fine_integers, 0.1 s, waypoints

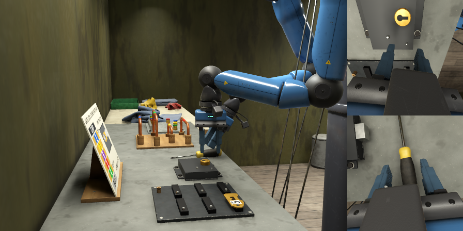R 323 -211 56, 52 4 -85, 9 -100 0, 56. L 376 28 94, 0 -1 -100, -98 19 0, 40. Base. Camera 625 1065 356, -13 -98 -14, -99 13 -1
32258,-21088,5635,-29989,-1334,-8526,5587,37602,2835,9358,20011,-24200,105,3962,0,0,0

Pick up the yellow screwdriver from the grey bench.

32363,-21111,5536,-30037,-1349,-8427,5587,38017,4855,9249,24701,-19412,106,4262,8,35,2
